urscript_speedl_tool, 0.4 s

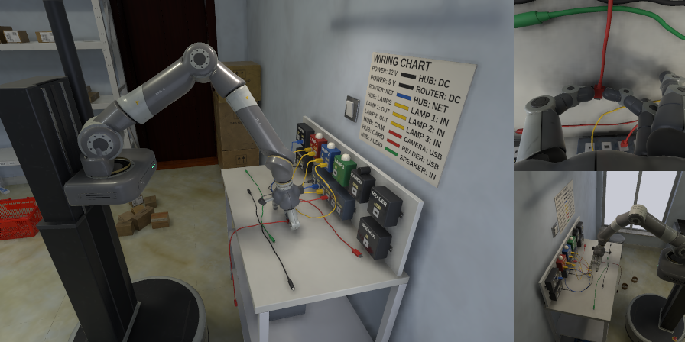R 125 661 879, 18 98 11, -22 -7 97, 12, tips 0 -20 158, 30 107 170, 0 16 160, -30 95 176. Camera 671, 0 45 89, 100 1 0

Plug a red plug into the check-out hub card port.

speedl(in_tool([0.000, 0.000, 0.000, 0.00, 0.00, 0.00]), a=5)
rq_move(220)
set_thumb([0.000, -0.011, -0.001])
set_index([0.000, -0.002, -0.001])
set_middle([0.000, 0.012, -0.001])
set_ring([0.000, 0.000, 0.000])
